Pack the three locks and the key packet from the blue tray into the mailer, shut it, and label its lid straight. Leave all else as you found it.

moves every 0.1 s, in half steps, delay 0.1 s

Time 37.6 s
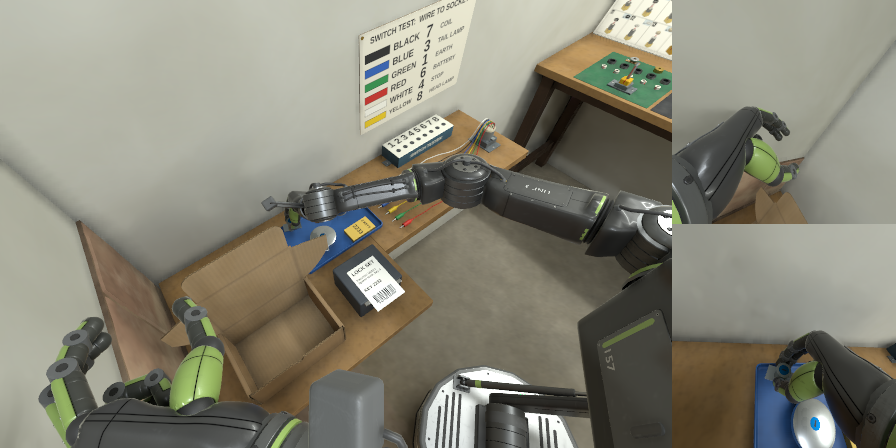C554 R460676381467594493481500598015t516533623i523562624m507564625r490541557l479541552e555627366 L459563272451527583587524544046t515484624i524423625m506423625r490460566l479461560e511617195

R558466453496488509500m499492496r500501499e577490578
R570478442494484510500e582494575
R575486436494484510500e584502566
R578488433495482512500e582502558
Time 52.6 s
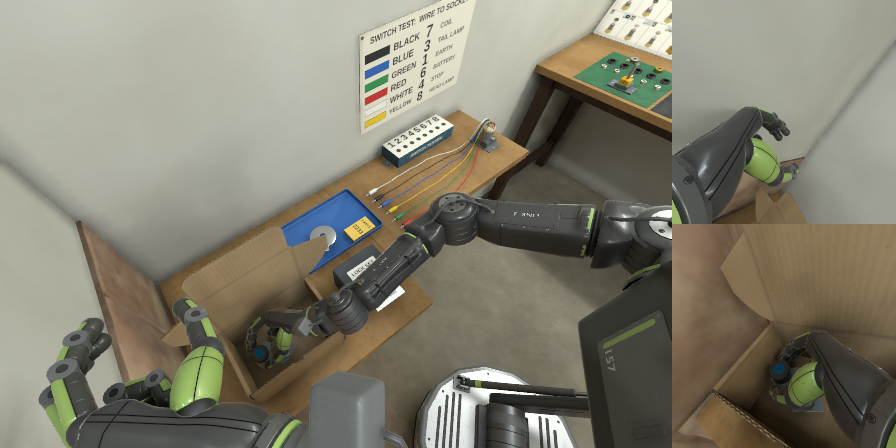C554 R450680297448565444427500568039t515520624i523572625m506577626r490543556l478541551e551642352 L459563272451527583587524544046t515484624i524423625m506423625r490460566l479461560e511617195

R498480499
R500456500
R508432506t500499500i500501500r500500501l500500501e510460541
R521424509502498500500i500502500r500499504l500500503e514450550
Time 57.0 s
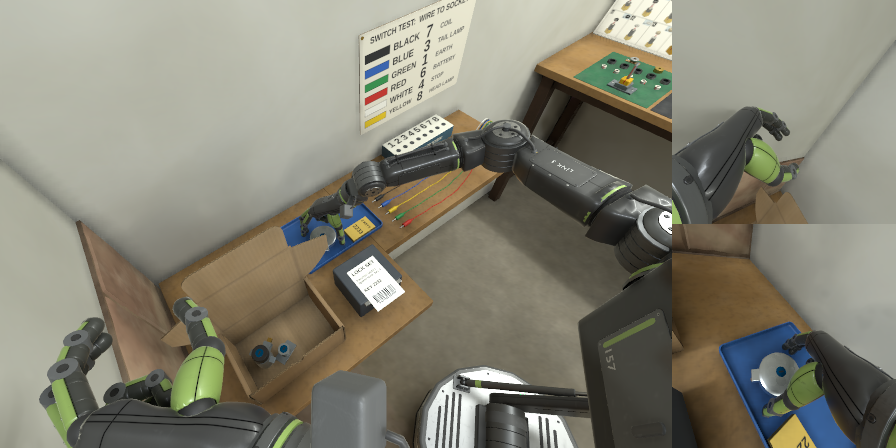C554 R480686374491597476406500534091t515493624i524600625m507600625r490540566l479539560e580626387 L459563272451527583587524544046t515484624i524423625m506423625r490460566l479461560e511618194

Rt500506500i500493500m500494500
Rt500512500i500487500m500488500
Rt500511500i500487500m500488500
Rt500510500i500494500m500488500
Rt500499500i500494500m500495500
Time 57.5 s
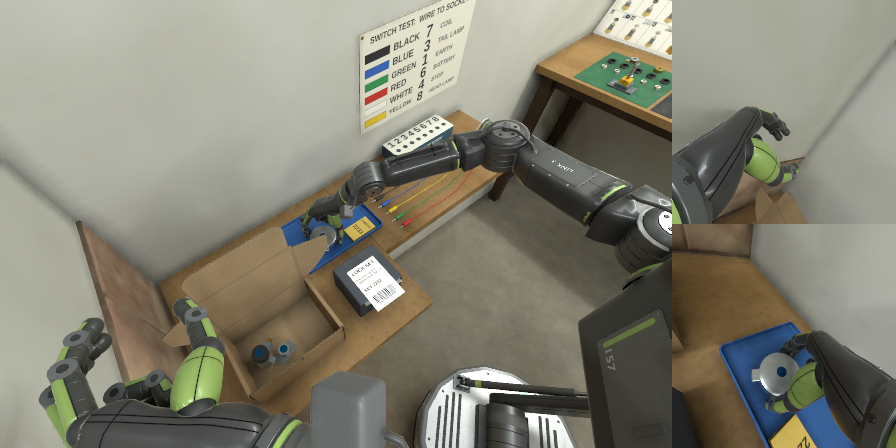C554 R480686374491597476406500534070t515504625i524588625m507589625r490540566l479539560e580626387 L459563272451527583587524544046t515484624i524423625m506423625r490460566l479461560e511618194

Rt499500500i500499500m499500500
Rt500509500i499495500m500497499r500500499l500501499
Rt501520499i499492500m500493499r500500497l501500497
Rt502526498i499488500m500489498l501500497
Rr500500497l501500497
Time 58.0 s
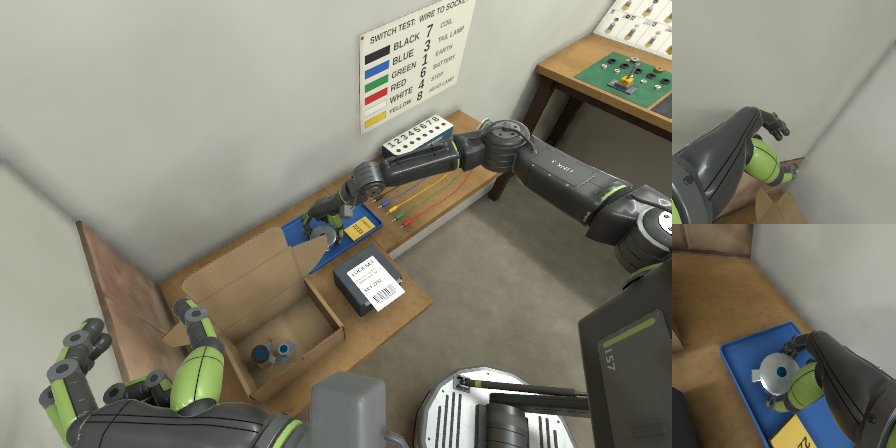C554 R480686374491597476406500534066t515505625i524586625m506586625r490540565l479539558e580626387 L459563272451527583587524544046t515484624i524423625m506423625r490460566l479461560e511618194

Rt501525498i499486499m500487498r500500497l501500497
Rr500500497
Rm500488498r500500497l500500498
R496500499
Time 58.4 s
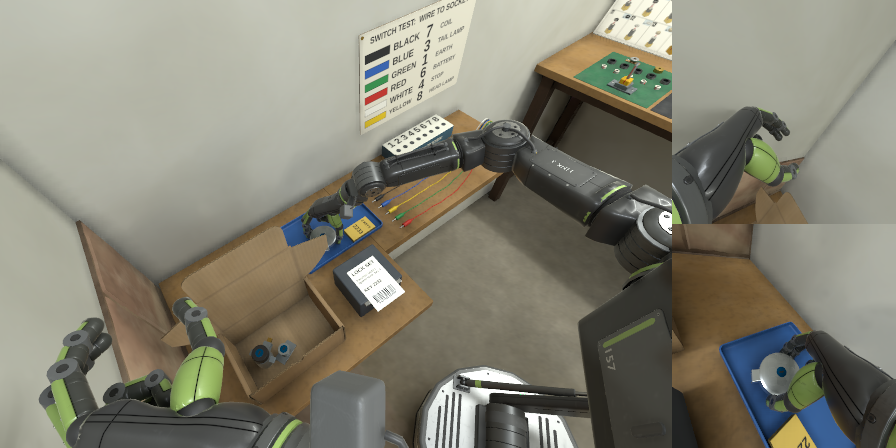C554 R480686374491597476406500534065t515505625i524585625m506585625r491540561l480539554e580626387 L459563272451527583587524544046t515484624i524423625m506423625r490460566l479461560e511618194

R498486500r500500497l500501498
R498464500e522478513
R502436500
R509420496t503525497r499501499l500501499
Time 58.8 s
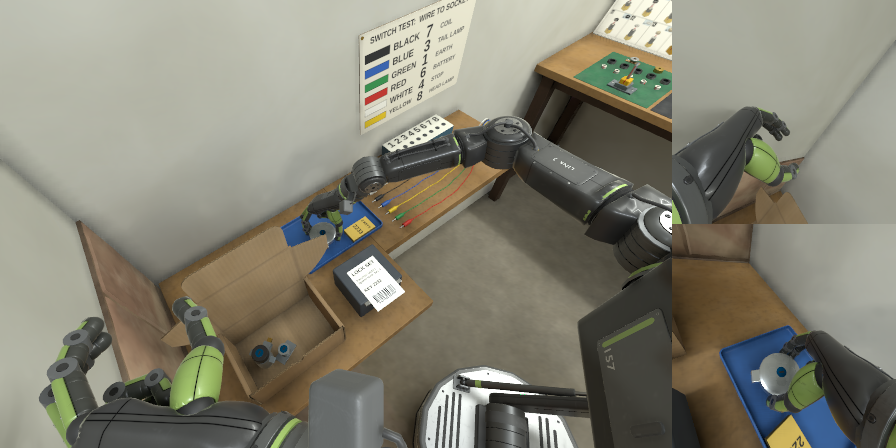C554 R480680375491597476406500534065t514505625i524585625m506585625r491540558l479540552e580624388 L459563272451527583587524544046t515484624i524423625m506423625r490460566l479461560e511618194

R528428472502500500500
R545446448504498499500
R558462432505498497500t502525498r500501499l500501499
R563468423505498497500
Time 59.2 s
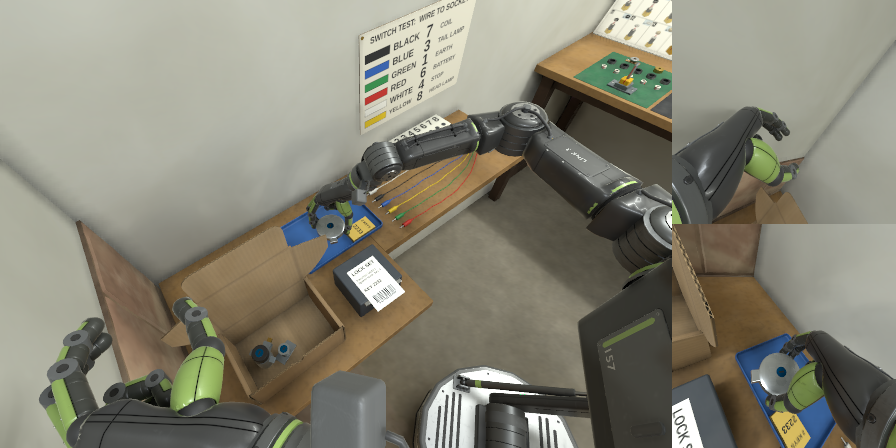C554 R488666367491597478406499533065t515505624i524585625m506585625r490541557l479541552e585617390 L459563272451527583587524544046t515484624i524423625m506423625r490460566l479461560e511618194

R565470420503496497500e545480516
R562472419503496497500r500502499e540478513
R550476418505496497500
R537484415507496496500
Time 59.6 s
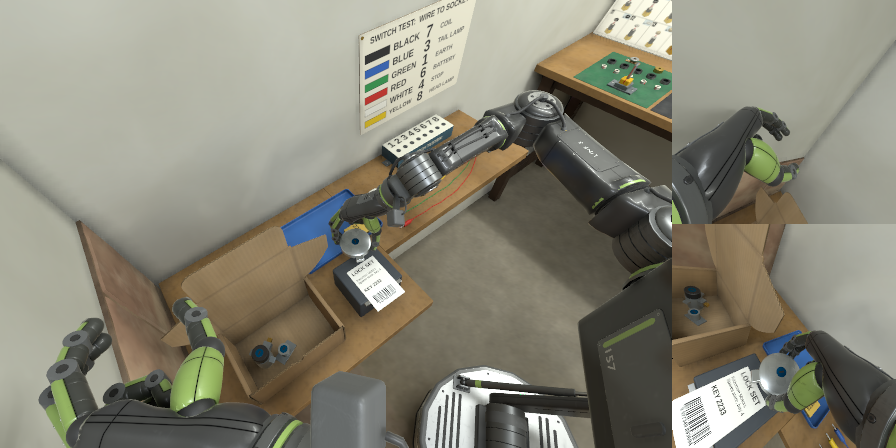C554 R501659352492598481405499532065t515505624i524585625m506585625r490542556l478542551e591613393 L459563272451527583587524544046t515484624i524423625m506423625r490460566l479461560e511618194

R513490412507496496500
R490498410507496494500
R467504407507496496500
R452508407507496496500
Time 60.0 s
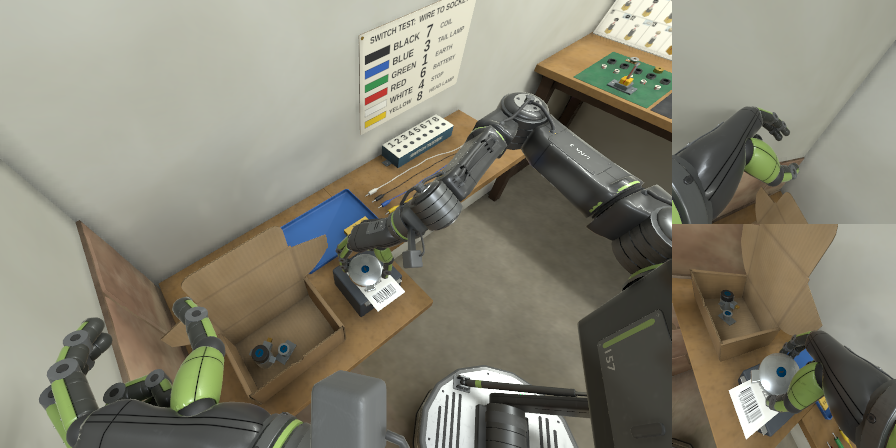C554 R506657334495599486404499529065t515505624i524585625m506585625r490543556l478542551e581610388 L459563272451527583587524544046t515484624i524423625m506423625r490460566l479461560e511618195

R439508420507496496500e429490447
R426506434508496498500e437490445
R414504453510496498500e448492449
R406504471510496498500e457496451
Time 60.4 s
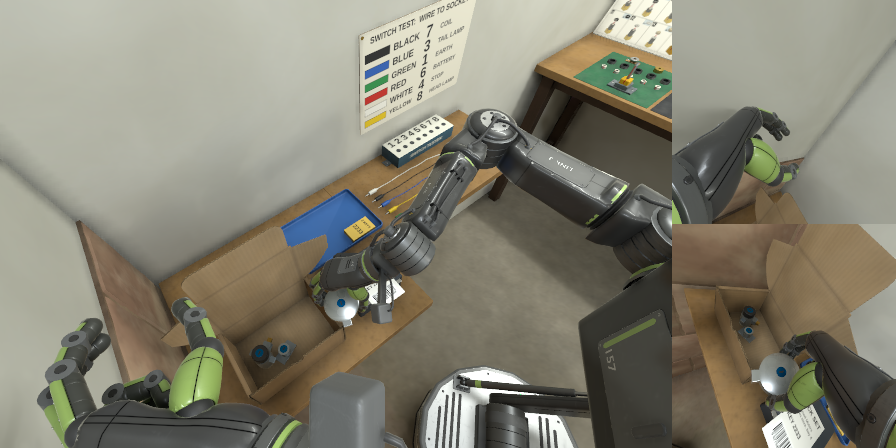C554 R493658316498600492403500526065t515505624i524585625m506585625r490543556l478542551e562609374 L459562272451527583587524544046t515484624i524423625m506423625r490460566l479461560e511617195

R408508488508496500500e467500459
R417518496508496500500e475508467
R438536501e485516481
R459556502502498500500
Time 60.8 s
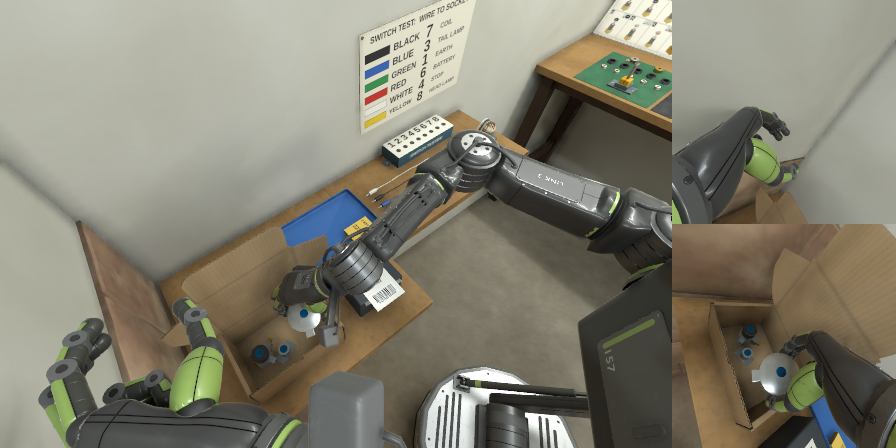C554 R473662312500600499403500523065t515505624i524585625m506585625r490543556l478542551e551609360 L459563272451527583587524544046t515484624i524423625m506423625r490460566l479461560e511617195

R478574501
R490580500500500502500
R496572501
R498554500
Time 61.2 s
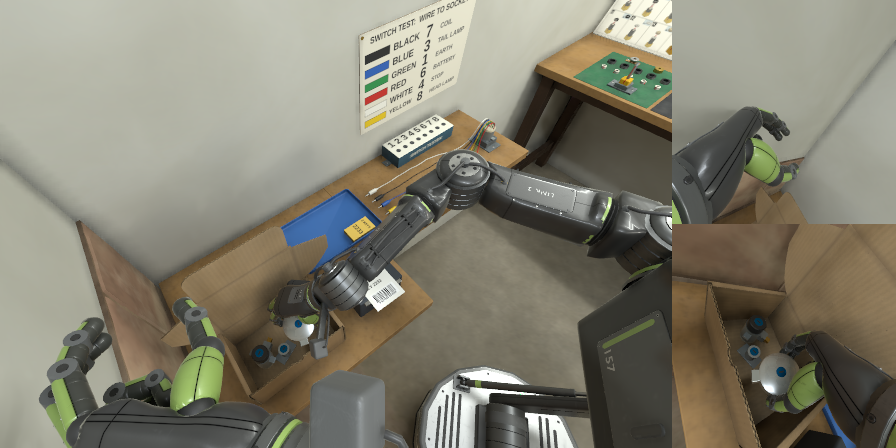C554 R470677312500600500403500522065t515505624i524585625m506585625r490543556l478542551e548617356 L459563272451527583587524544046t515484624i524423625m506423625r490460566l479461560e511617195

R496536499
R496522499t502519499i499491500m499492499
R496510499t501507500i500497500m500497500e505494513
Rt500499500i500501500m500501500
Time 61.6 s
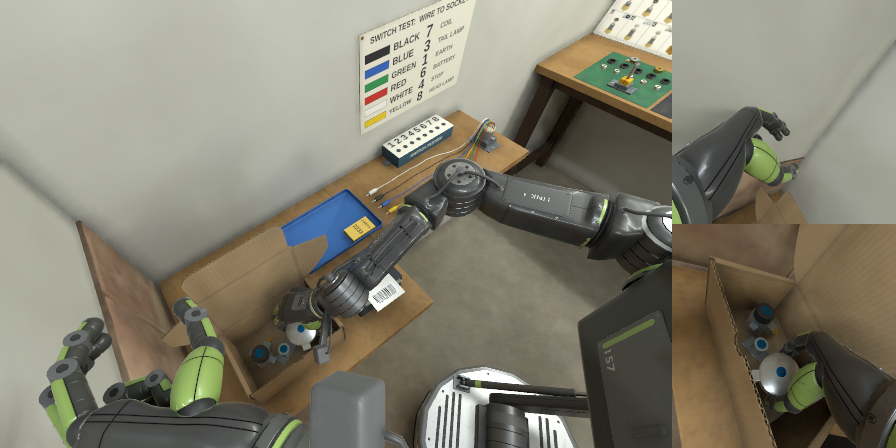C554 R470684312500600500403500522065t515505624i524585625m506585625r490543556l478542551e548622356 L459563272451527583587524544046t515484624i524423625m506423625r490460566l479461560e511617195

Rt500497500i500503500m501503500
Rt500495500i500505500m500505500
Rt500495500i500507500m500508500r500498504l500499504
Rt500498500i500505500m500506500r500499504l500499503
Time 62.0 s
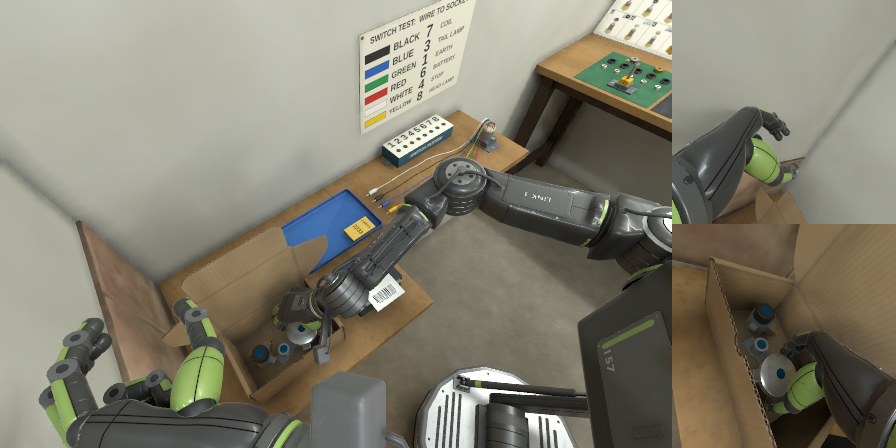C554 R470684312500600500403500522074t515500624i524590625m506589625r490543556l478542551e548621356 L459563272451527583587524544046t515484624i524423625m506423625r490460566l479461560e511618195

Rm500503500r500498507l501498505
Rr500499504l500500503
Rt500501500r500500503l500500503
R498504499r500500502l500500503
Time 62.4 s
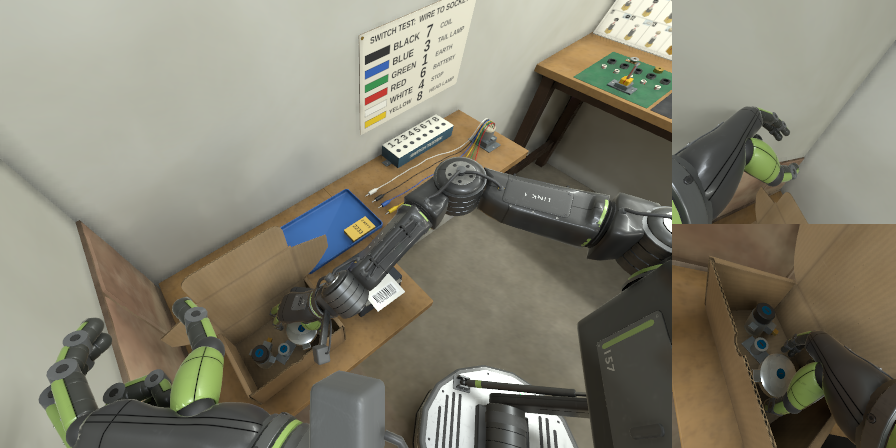C554 R470684312500600500403500522079t515499624i524594625m506594625r490541563l478540556e548622356 L459563272451527583587524544046t515484624i524423625m506423625r490460566l479461560e511618195

Rr500500502l500500502
R496504499r500500502
R496500499r500500502l500499501
R496482499
R496458499
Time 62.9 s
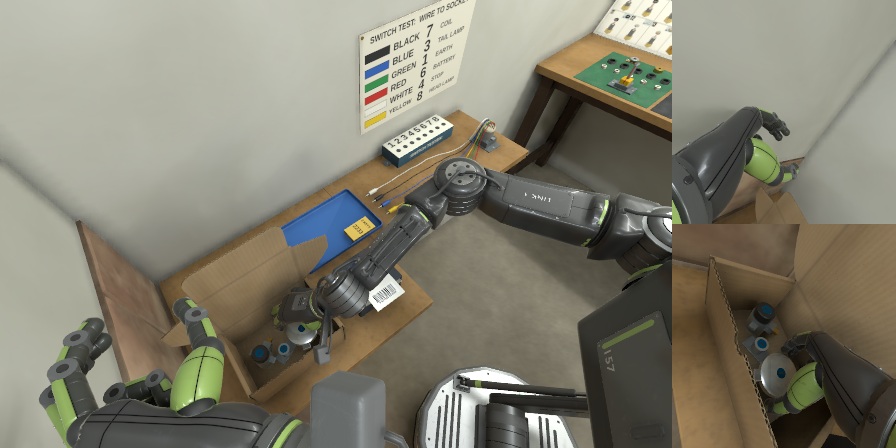C554 R470684312500600500403500522079t515500624i524594625m506594625r490541565l478540559e548622356 L459563272451527583587524544046t515484624i524423625m506423625r490460566l479461560e511618195

R498434499l501500500
R502418500
R516424504502496500500e523454536
R535444510502490500500e535456551
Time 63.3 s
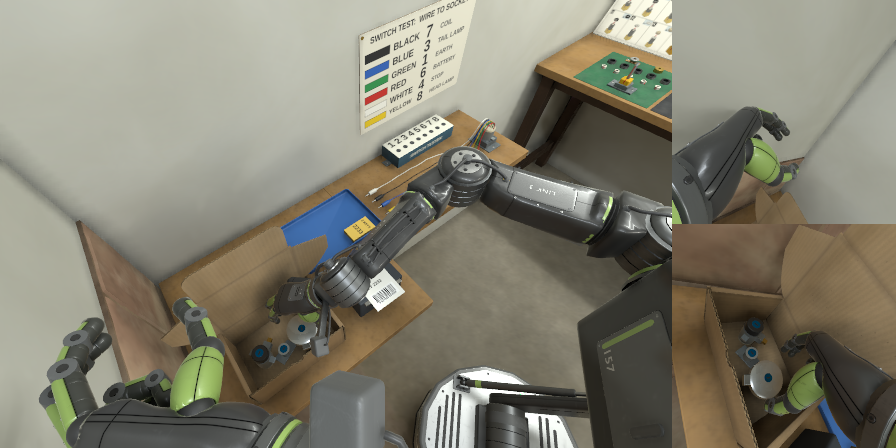C554 R470670312499600500403500522079t515500624i524594625m506594625r490541566l479539559e549615357 L459563272451527583587524544046t515484624i524423625m506423625r490460566l479461560e511618195

R560470518502484500500
R578490526502480500500
R586498532502478500500
R585504535501476498500
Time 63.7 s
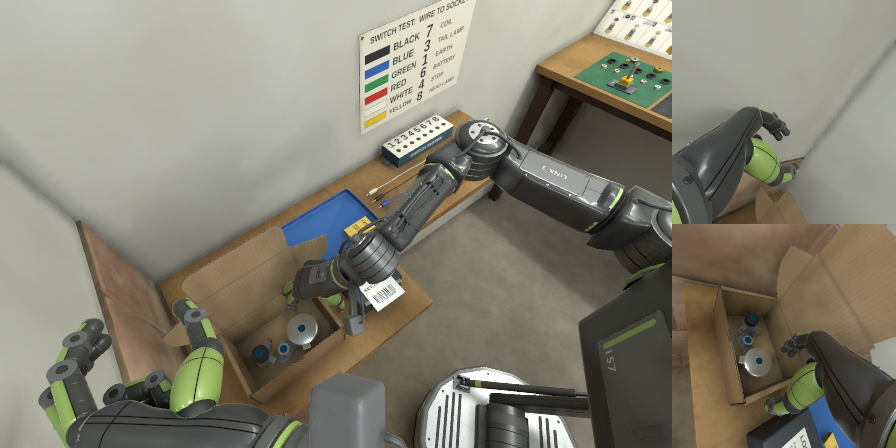C554 R483662317499600501401498512079t515500624i524594625m506594625r490541566l479539559e557609369 L459563272451527583587524544046t515484624i524423625m506423625r490460566l479461560e511617195

R574506542501476498500
R562508553503476497500
R551512564504476499500e600506564
R539514575502474500500e605506557
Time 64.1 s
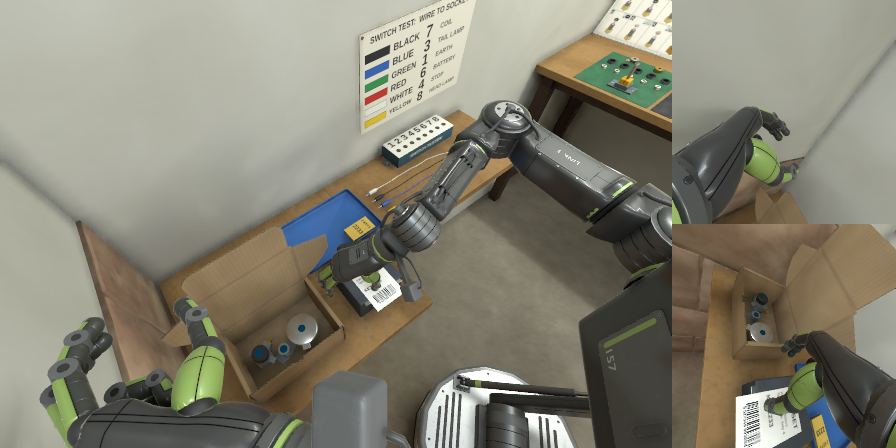C554 R500662327498600503400498493079t515500624i524594625m506594625r490541566l479539559e573610383 L459563272451527583587524544046t515484624i524423625m506423625r490460566l479461560e511617195

R527514586502474500500
R516516591502474500500
R506518593502474500500
R500518593504474499500t500496500i500504500m500504500
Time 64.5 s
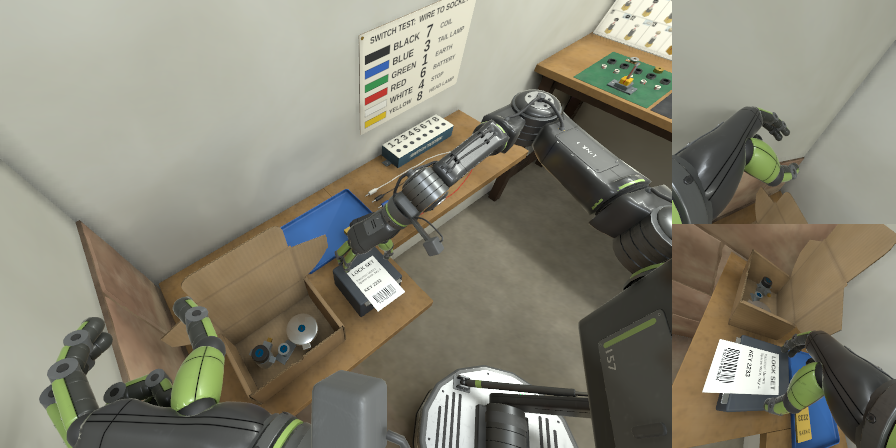C554 R508665346497600504403498474079t515500624i524594625m506594625r490541566l479539559e591613393 L459562272451527583587524544046t515484624i524423625m506423625r490460566l479461560e511618195

R491520589504472499500
R484522586504470501500
R479522581504470501500
R477520576504472501500
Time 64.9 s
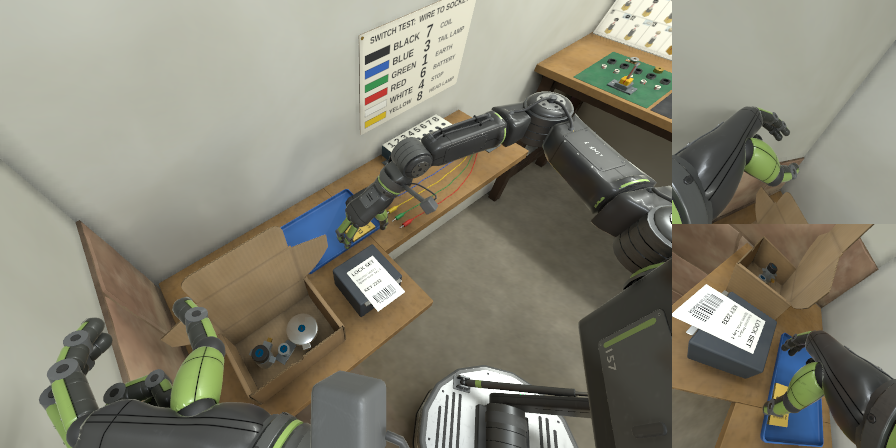C554 R507669366496600506411499454086t515496624i524598625m506597625r490541566l479539559e598616395 L459563272451527583587524544046t515484624i524423625m506423625r490460566l479461560e511618194

R480514554502480501500
R487510530502488500500e505502503
R493506512502494500500
hold
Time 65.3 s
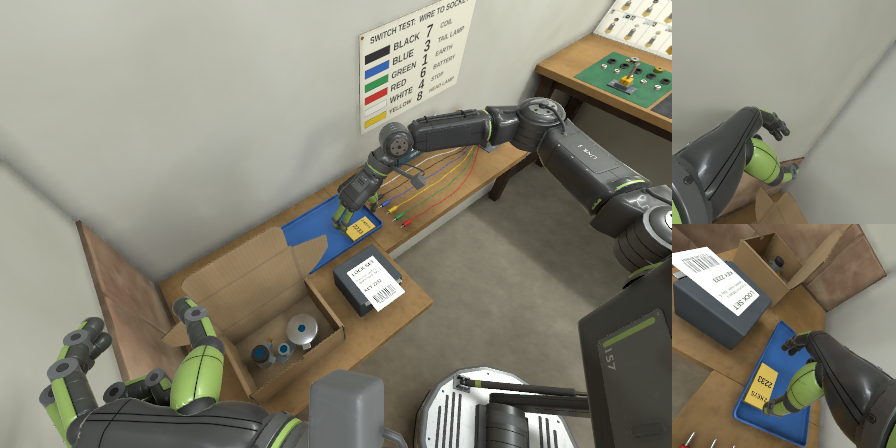C554 R503672378494600506419499442087t515496624i524598625m506598625r490541566l479539559e595618394 L459563272451527583587524544046t515484624i524423625m506423625r490460566l479461560e511618194

hold
hold
R498516500502498500500
R497530503
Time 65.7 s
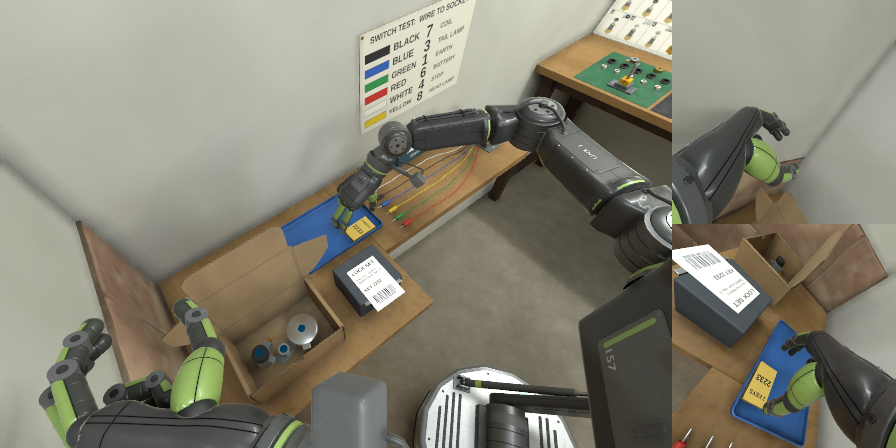C554 R503672379494600507420499440087t515496624i524598625m506598625r490541566l479539559e595618394 L459563272451527583587524544046t515484624i524423625m506423625r490460566l479461560e511618194

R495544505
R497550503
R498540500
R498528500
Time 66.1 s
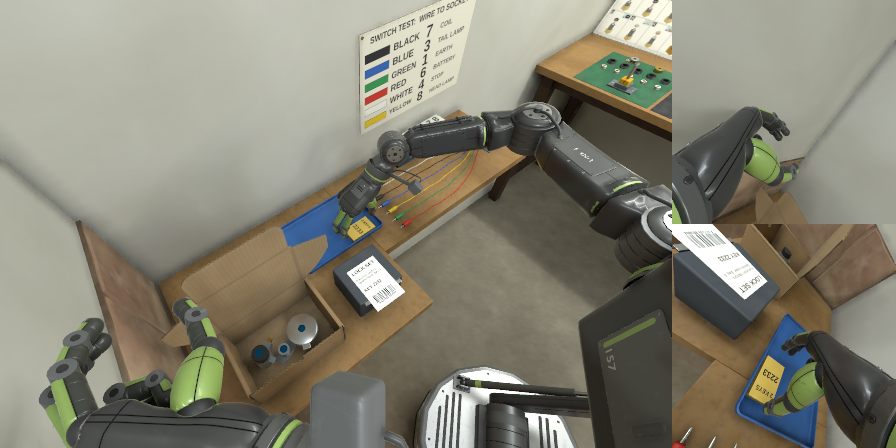C554 R503679380494600507420500439087t515496624i524598625m506598625r490541566l479539559e595621394 L459563272451527583587524544046t515484624i524423625m506423625r490460566l479461560e511618194

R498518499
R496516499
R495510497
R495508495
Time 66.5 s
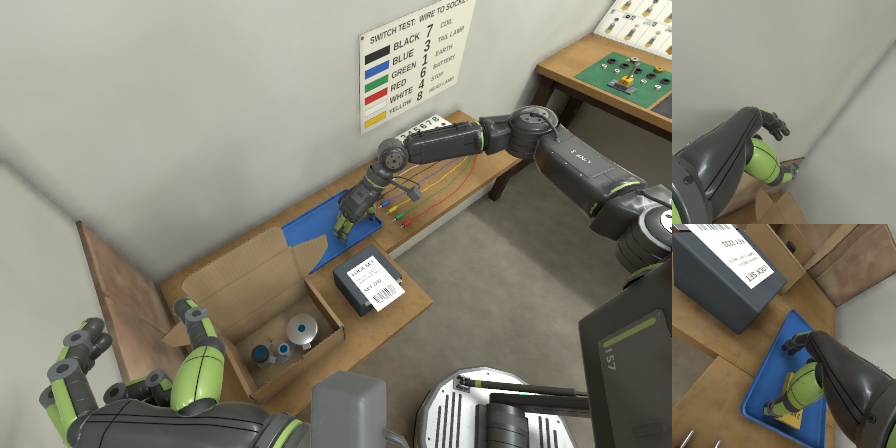C554 R503684380494600507420500439087t515496624i524598625m506598625r490541566l479539559e594623394 L459563272451527583587524544046t515484624i524423625m506423625r490460566l479461560e511618194

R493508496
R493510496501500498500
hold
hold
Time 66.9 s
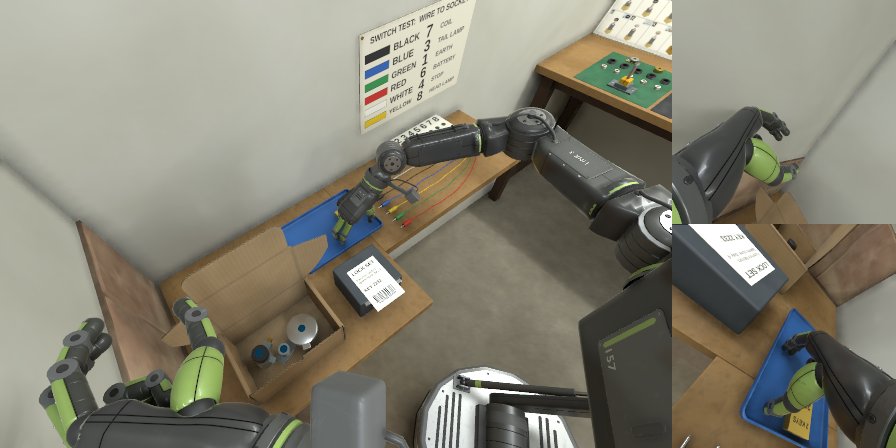C554 R502686380494600507420500440087t515496624i524598625m506598625r490541566l479539559e593623393 L459563272451527583587524544046t515484624i524423625m506423625r490460566l479461560e511618194

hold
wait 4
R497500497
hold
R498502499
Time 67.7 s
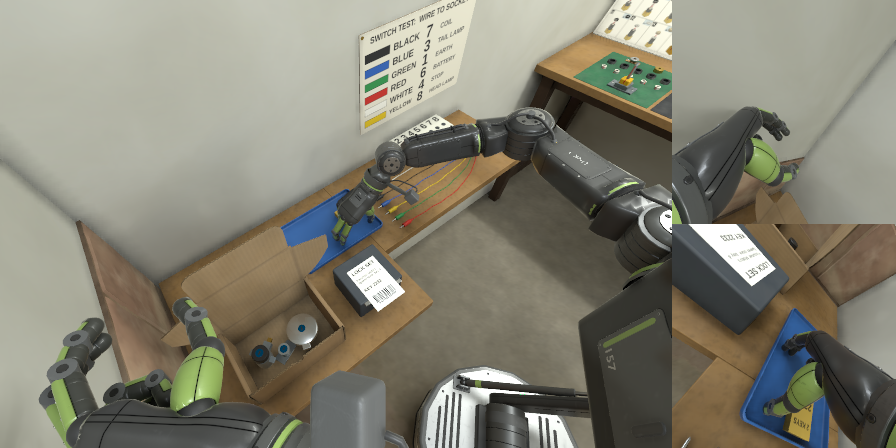C554 R502686379495600508420501440087t515496624i524598625m506598625r490541566l479539559e593623393 L459563272451527583587524544046t515484624i524423625m506423625r490460566l479461560e511618194

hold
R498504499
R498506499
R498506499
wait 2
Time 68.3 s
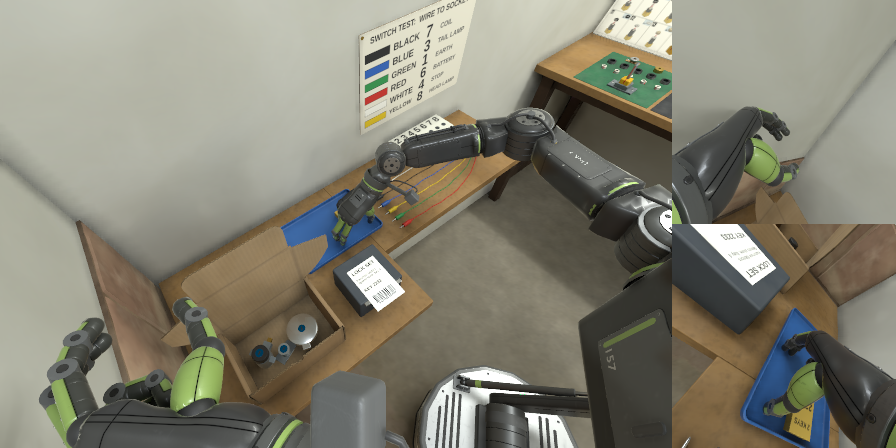C554 R502687379495600508420501439087t515496624i524598625m506598625r490541566l479539559e593623393 L459563272451527583587524544046t515484624i524423625m506423625r490460566l479461560e511618194

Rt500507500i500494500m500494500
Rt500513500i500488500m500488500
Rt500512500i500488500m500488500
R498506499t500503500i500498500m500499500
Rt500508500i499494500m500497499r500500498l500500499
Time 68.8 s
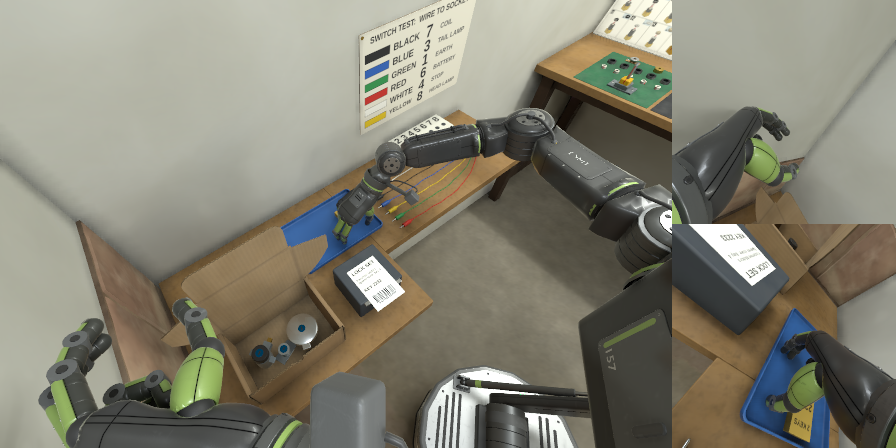C554 R502687379495600507420500440067t515507624i524590625m506587625r490541566l479539559e593624393 L459563272451527583587524544046t515484624i524423625m506423625r490460566l479461560e511618194

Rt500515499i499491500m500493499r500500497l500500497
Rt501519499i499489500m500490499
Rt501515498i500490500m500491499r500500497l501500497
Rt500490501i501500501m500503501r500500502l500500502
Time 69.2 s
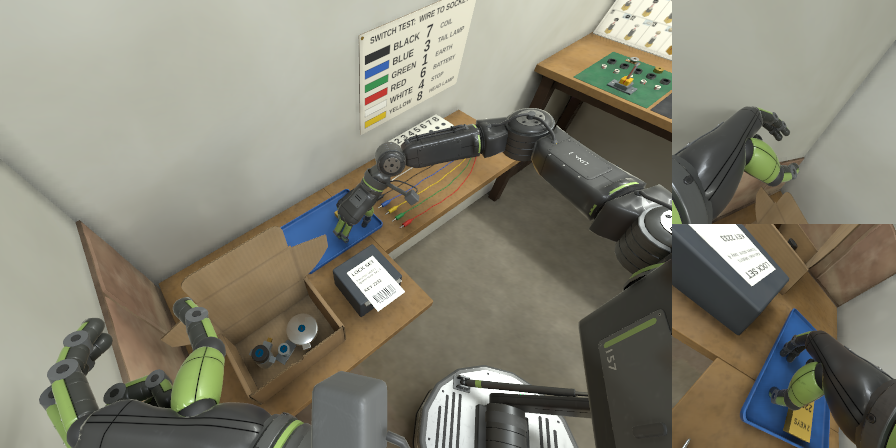C554 R502686379495600507420500440047t515520624i523584625m506581624r490541564l479539557e593624393 L459563272451527583587524544046t515484624i524423625m506423625r490460566l479461560e511618194

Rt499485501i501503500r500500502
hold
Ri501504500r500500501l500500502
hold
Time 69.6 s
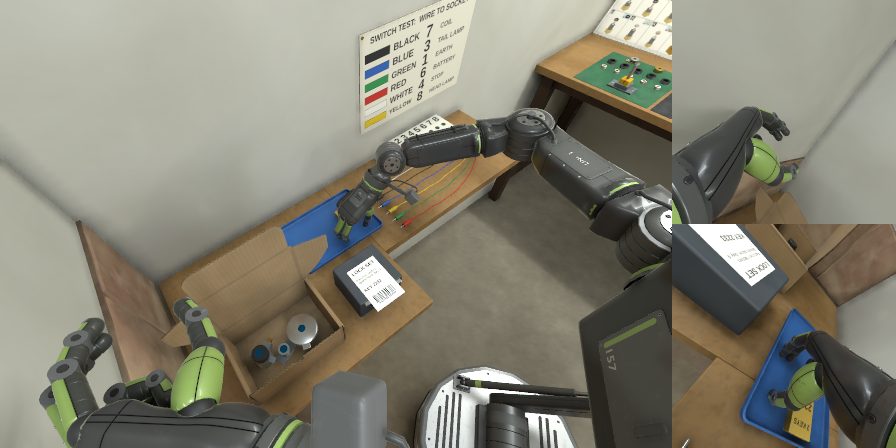C554 R502686379495600507420500440056t515512624i524582625m506583625r490541565l479539559e593624393 L459563272451527583587524544046t515484624i524423625m506423625r490460566l479461560e511618194

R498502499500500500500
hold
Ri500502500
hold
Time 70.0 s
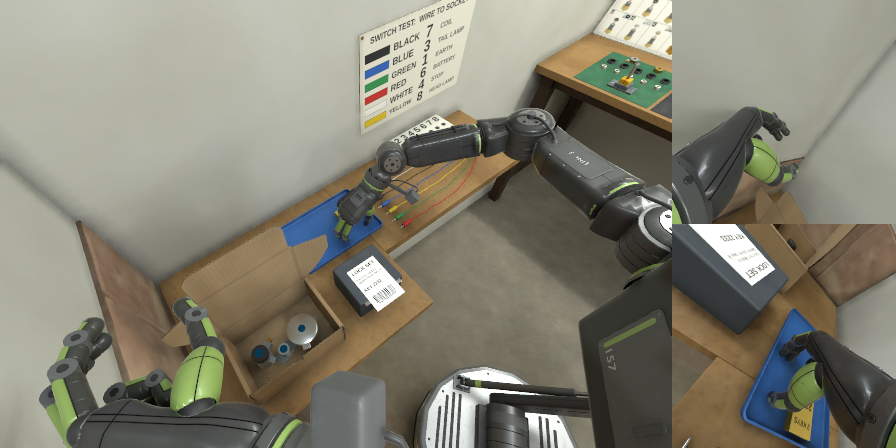C554 R502686379494600507420500440059t515510624i524584626m506583625r490541566l479539560e593624393 L459563272451527583587524544046t515484624i524423625m506423625r490460566l479461560e511618194

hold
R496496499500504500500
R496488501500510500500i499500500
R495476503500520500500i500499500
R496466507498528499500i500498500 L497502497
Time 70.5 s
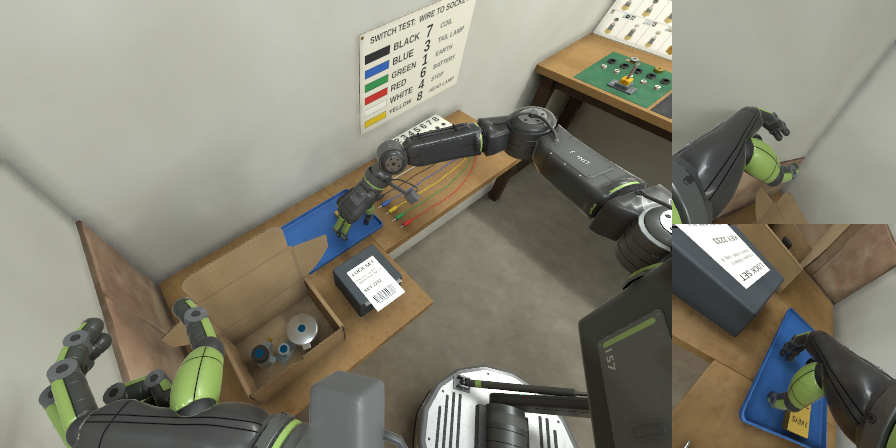C554 R502685380494600507418499443060t515510624i524586626m506583625r490541566l479539560e594623393 L459563272451527583587524544046t515484624i524423625m506423625r490460566l479461560e511618194

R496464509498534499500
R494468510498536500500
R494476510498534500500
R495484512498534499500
